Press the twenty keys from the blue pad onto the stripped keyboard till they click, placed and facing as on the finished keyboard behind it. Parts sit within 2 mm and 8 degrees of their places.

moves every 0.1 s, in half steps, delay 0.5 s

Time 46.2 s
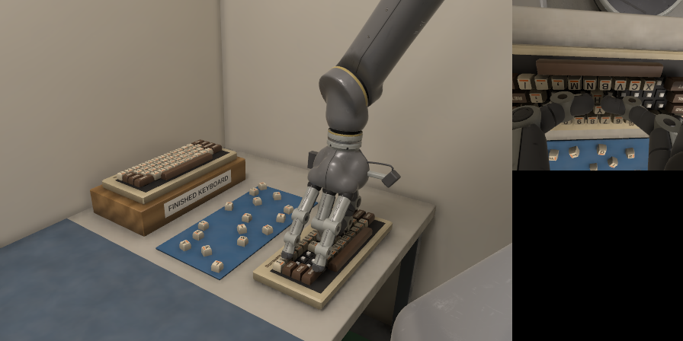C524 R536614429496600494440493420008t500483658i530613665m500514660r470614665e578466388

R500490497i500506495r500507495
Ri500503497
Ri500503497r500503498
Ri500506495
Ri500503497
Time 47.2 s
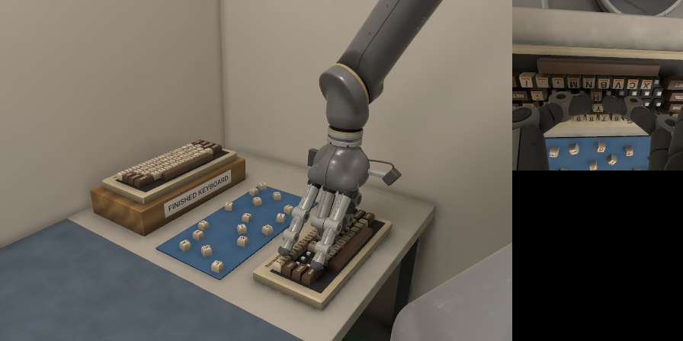C524 R536613429496600495440494420011t500482658i530620661m500516660r470623658e578465387

Rt500504500
R500506500t500500499i500499501m500498499
R500514500t500500499i500498502m500497498r500501499
R500524500t500500499i500497503r500500499
R499532499i500497503
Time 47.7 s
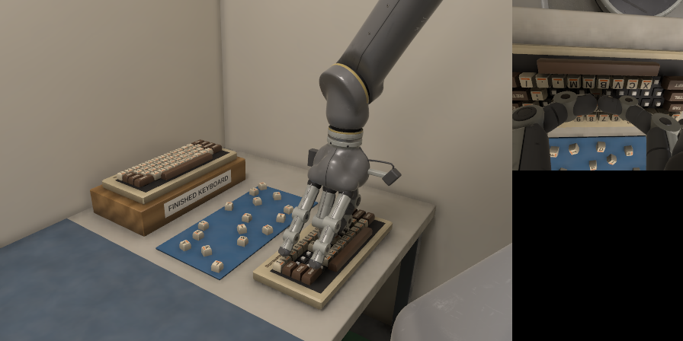C524 R536613429496600495440494420000t500487658i530625657m500509661r470623659e578465387

R499536499r500501499
Ri500499500
hold
Ri500501499
hold
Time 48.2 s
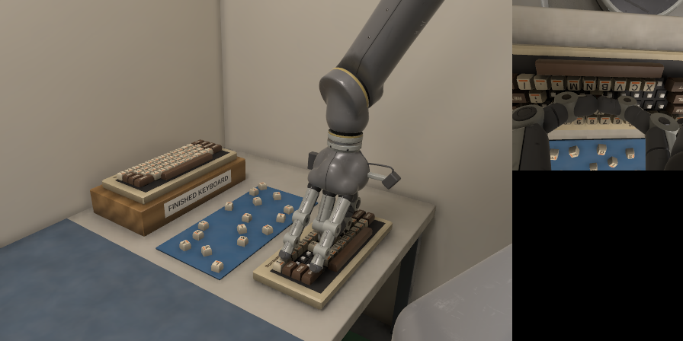C524 R536615429496600496440494420000t500488656i530623659m500508658r470620661e577466388

R498512496499500499500i500503497m500498503r500504496
R497478497t500496504i500505496m500502503r500505496
R489460503t500493503m500508503
R472462515500506500500t500492501i500505496m500509501
R445480531500512500500i500505496m500507500r500504496
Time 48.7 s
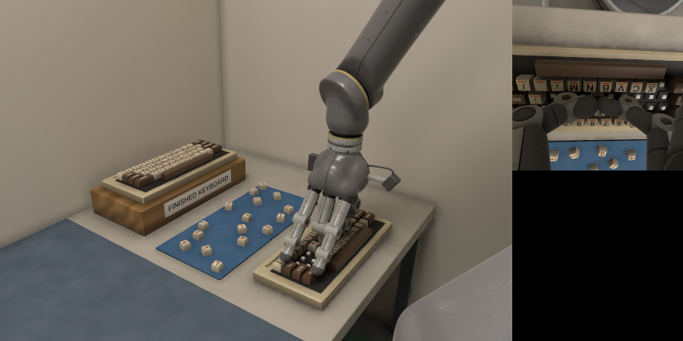C524 R536615429496600496440494420000t500488654i530618663m500509657r470619662e577467388

R422494547500514500500t500497500
R411510553500516500500r500503497
R409530551500518500500i500503498r500503497
R417540546500516500500
R437536537501512501500
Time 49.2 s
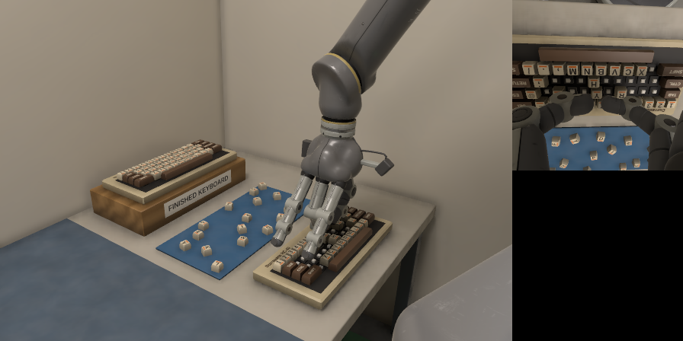C524 R532608431496600496437494422011t500482658i530622660m500516660r470622659e576464385

R462524522501508501500i500501499r500503497
R486510509
hold
Rr500503497
hold
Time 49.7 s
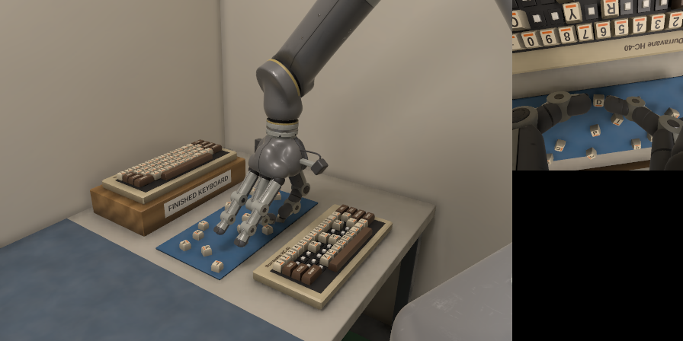C524 R509614445496600495426494433015t500480658i530624657m500518660r470621661e562475396

R501506499r500503497
R503514500r500503497
R501518501r500506494
R500512500
R500506500
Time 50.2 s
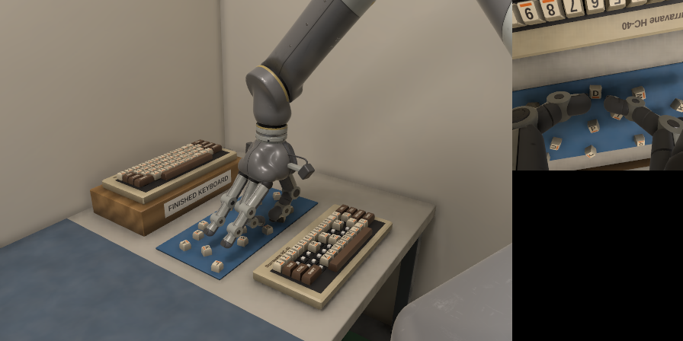C524 R505616447496600496425494434015t500480658i530625657m500518660r470619662e558479399

hold
hold
hold
Rt500505500m500495500
hold
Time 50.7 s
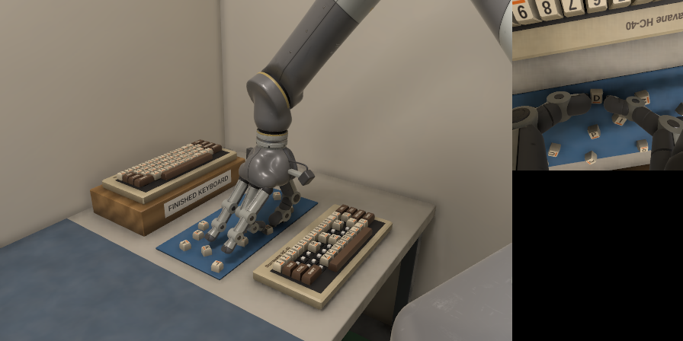C524 R506620447495600496425494434015t500480658i530625657m500518660r470619662e558481400

Rm500495500
Rt500504500m500495500
Rt500500499i500498502m500498498r500505496
Ri500494505m500497498r500503498
R500492500i500493506r500501499
R500474500i500493505m500498499r500498501
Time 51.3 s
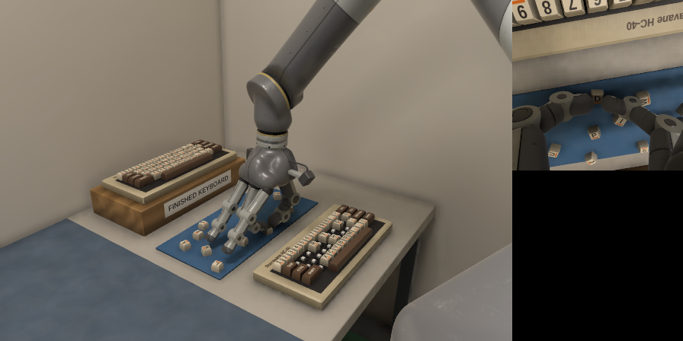C524 R506620447495600496425494434008t500483658i530625657m500514660r470619662e558481400

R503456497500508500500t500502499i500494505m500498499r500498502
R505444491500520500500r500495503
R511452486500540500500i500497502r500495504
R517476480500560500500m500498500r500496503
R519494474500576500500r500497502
